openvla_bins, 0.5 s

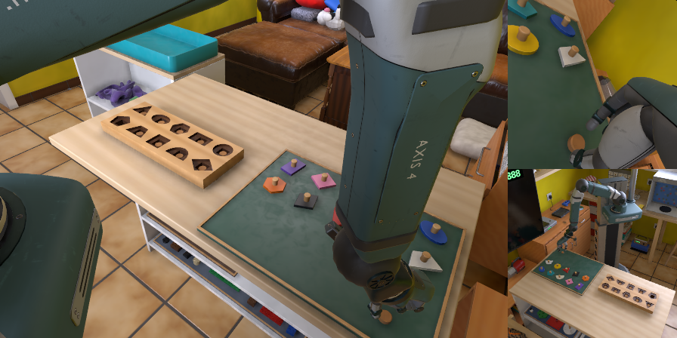R 229 238 542, -5 76 64, 98 -8 18, 18, tips 15 24 124, 15 70 126, 6 44 74. Base. Camera 559, 5 -77 -64

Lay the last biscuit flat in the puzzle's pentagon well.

127 137 135 128 128 128 21 128 133 128 128 121 128 128 128 128 128 128 128
